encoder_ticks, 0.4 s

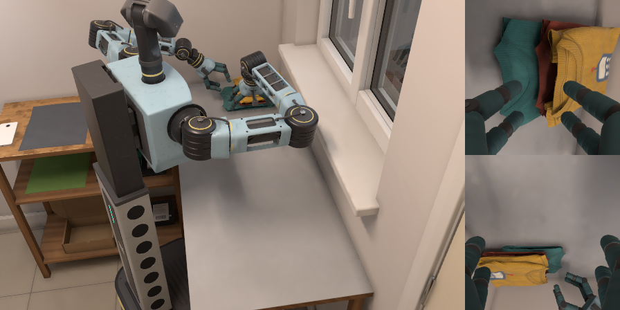R joints 86 24 -81 111 -100 74 110, 416 64 180, 17 39 -91, -92 39 -1, 112, tips 18 -66 131, 19 66 131, -19 66 131, -19 -66 131. L joints 80 99 -99 124 -104 32 7, 465 351 95, 61 -26 -75, 69 -29 67, 40, tips 19 28 131, 19 -28 131, -19 -28 131, -19 28 131. Torso joints 647. Base. Camera -334 -1124 1119, 37 67 -65, 86 -51 -3
3024,2322,1121,3315,910,2893,3303,112,18,-66,131,19,66,131,-19,66,131,-19,-66,131,2953,3170,923,3457,860,2407,2126,40,19,28,131,19,-28,131,-19,-28,131,-19,28,131,647,0,0,2048

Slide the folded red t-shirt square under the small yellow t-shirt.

3022,2321,1120,3312,908,2891,3301,109,18,-59,131,19,59,131,-19,59,131,-19,-60,131,2955,3169,925,3458,864,2415,2133,48,19,35,131,19,-36,131,-19,-36,131,-19,35,131,647,0,0,2048
